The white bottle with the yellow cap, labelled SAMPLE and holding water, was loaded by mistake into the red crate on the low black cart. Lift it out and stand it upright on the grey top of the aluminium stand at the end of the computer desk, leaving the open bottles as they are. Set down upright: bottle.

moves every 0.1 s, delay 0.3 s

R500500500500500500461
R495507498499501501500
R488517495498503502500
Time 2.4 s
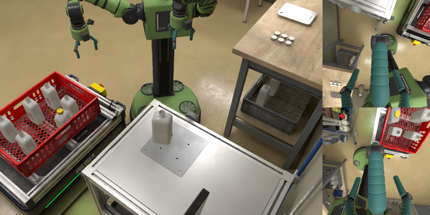C550 R404746548500600500401500484102e392702616 L520718532500600500401500484102e554695583

R479530491496506503500
R471541488494508505500
R466549486492511506500
R463553485490512508500
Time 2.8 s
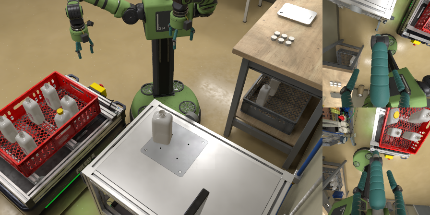C550 R402748547499600499401499486063e391703616 L520718532500600500401500484102e554695583

R462555484489514509500e491517507
R462556484488515510500
R462556484487516510500
R462557484487516510500
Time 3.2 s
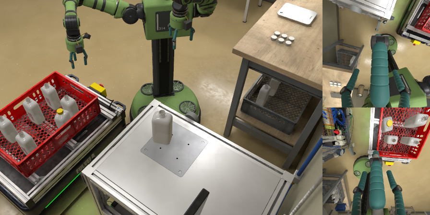C550 R391763543492599491400492498063e387710617 L520718532500600500401500484102e554695583

R463557484487516510500
R464558484487516510500
R465558485487516510500
R467559486488515509500
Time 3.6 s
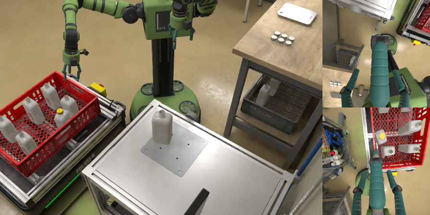C550 R379781538479596480403482517063e385715618 L520718532500600500401500484102e555694583

R469559487489514508500
R473559488490512508500
R478555489493509506500
R484548491495506504500
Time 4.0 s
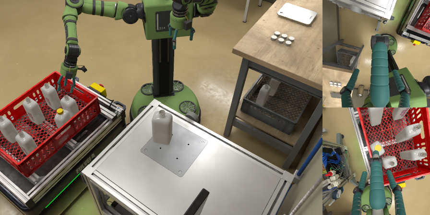C550 R369800533465590473410476536063e383722614 L520718532500600500401500484102e555694583

R489535495
R494521497
R497509499499501501500
hold
